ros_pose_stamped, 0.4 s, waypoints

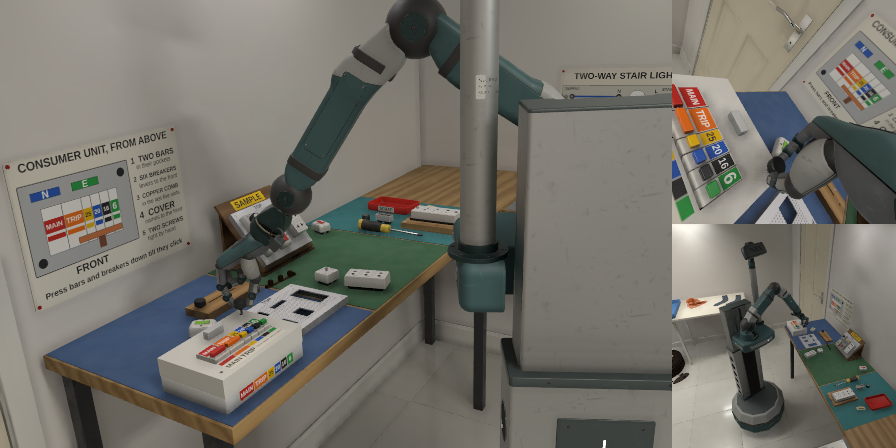R 93 603 94, 2 0 -100, 5 100 0, 8, tips 16 31 124, 16 64 125, 7 45 62. Base. Camera -953 240 586, 94 15 -31, 14 -99 -6
pose: {position: {x: 0.0931, y: 0.6031, z: 0.0935}, orientation: {x: 0.027, y: 1.000, z: 0.002, w: 0.009}}
gripper: {position: 0.0084}
thumb: {thumb_x: 0.0159, thumb_y: 0.0310, thumb_z: 0.1241}
index: {index_x: 0.0160, index_y: 0.0639, index_z: 0.1248}
middle: {middle_x: 0.0066, middle_y: 0.0448, middle_z: 0.0623}
base: {forward: 0.0000, left: 0.0000, turn_left: 0.000}

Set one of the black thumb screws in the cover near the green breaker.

pose: {position: {x: 0.0950, y: 0.6046, z: 0.0925}, orientation: {x: 0.027, y: 1.000, z: 0.001, w: 0.010}}
gripper: {position: 0.0000}
thumb: {thumb_x: 0.0181, thumb_y: 0.0499, thumb_z: 0.1181}
index: {index_x: 0.0185, index_y: 0.0458, index_z: 0.1188}
middle: {middle_x: 0.0066, middle_y: 0.0449, middle_z: 0.0622}
base: {forward: -0.0001, left: 0.0000, turn_left: 0.000}
